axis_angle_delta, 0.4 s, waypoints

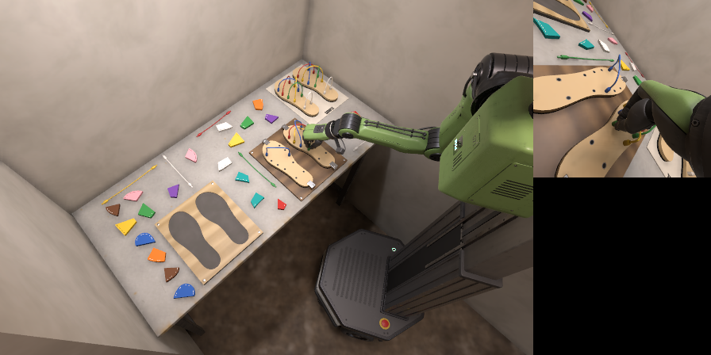R 458 -248 54, 5 -14 -99, 100 -3 6, 0, tips 15 39 125, 16 54 126, 6 44 67, -10 41 59. Base. Camera 408 506 1105, 14 -47 -87, -95 -30 1

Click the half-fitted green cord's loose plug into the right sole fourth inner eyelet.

position: -0.4 0.0 -1.0; rotation: -0.27 0.95 0.19 0.5; thumb: 0.1 1.1 -0.3; index: 0.2 -1.2 -0.4; middle: 0.0 0.0 0.0; ring: 0.0 0.0 0.0
